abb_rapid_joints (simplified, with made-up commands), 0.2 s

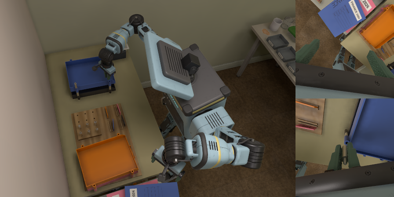R joints 59 88 -52 125 85 -84 15, 330 -427 201, 1 0 -100, 36 -93 0, 14. L joints 9 136 28 95 139 -100 50, 357 371 569, 1 -1 -100, 45 -89 1, 110. Torso joints 490. Base. Camera 649 628 1611, -29 -47 -83, -91 41 8
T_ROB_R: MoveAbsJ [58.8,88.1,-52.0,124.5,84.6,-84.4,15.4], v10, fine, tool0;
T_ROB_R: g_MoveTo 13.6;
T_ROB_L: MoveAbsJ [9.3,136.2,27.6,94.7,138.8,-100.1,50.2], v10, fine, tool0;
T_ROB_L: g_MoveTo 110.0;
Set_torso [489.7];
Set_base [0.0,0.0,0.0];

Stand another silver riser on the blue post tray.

T_ROB_R: MoveAbsJ [57.5,91.3,-52.8,125.8,85.2,-81.2,14.8], v80, fine, tool0;
T_ROB_R: g_MoveTo 0.0;
T_ROB_L: MoveAbsJ [9.2,136.3,27.6,94.6,138.7,-100.1,50.2], v10, fine, tool0;
Set_base [0.1,0.1,0.0];
